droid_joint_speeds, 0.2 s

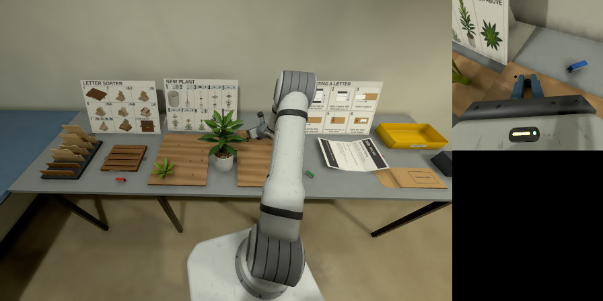R joints 27 54 100 117 34 30, 707 -208 26, 75 18 -64, 24 -97 1, 14. Torso joints 485. Base. Camera -1 130 739, 63 -17 -75, -26 -97 0

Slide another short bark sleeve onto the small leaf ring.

[0.00, -0.12, 0.05, -0.08, -0.03, 0.09, 1.00, 0.000, 0.000, 0.000, 0.00]
